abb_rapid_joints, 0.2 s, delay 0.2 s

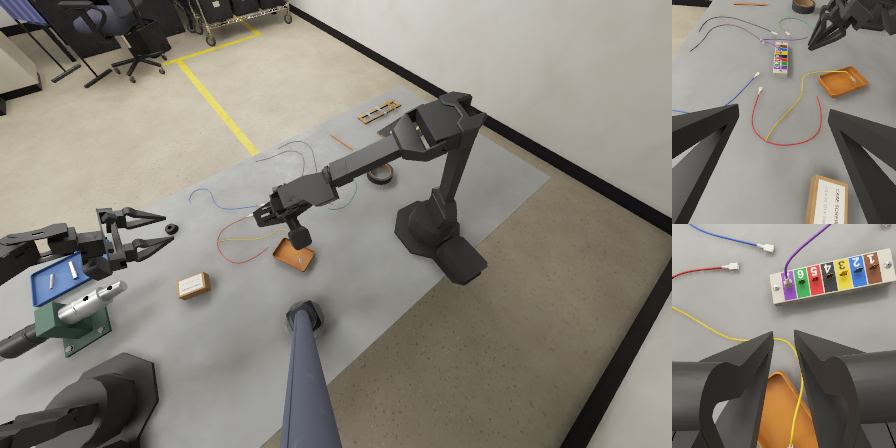R joints 70 15 101 -29 51 -94, 288 -64 89, 45 12 -89, 4 -99 -11, 15. L joints 23 -12 130 68 51 80, 321 197 185, 10 -83 -54, -99 -13 1, 66. Camera -102 -33 652, 44 -25 -87, -49 -87 0
T_ROB_R: MoveAbsJ [70.2,15.2,101.1,-29.4,51.1,-94.5], vmax, fine, tool0;
T_ROB_R: g_MoveTo 15.3;
T_ROB_L: MoveAbsJ [23.3,-12.1,129.6,68.4,51.3,80.0], vmax, fine, tool0;
T_ROB_L: g_MoveTo 66.0;

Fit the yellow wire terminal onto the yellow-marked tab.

T_ROB_R: MoveAbsJ [70.4,16.8,95.3,-0.2,64.1,-105.1], vmax, fine, tool0;
T_ROB_R: g_MoveTo 21.6;
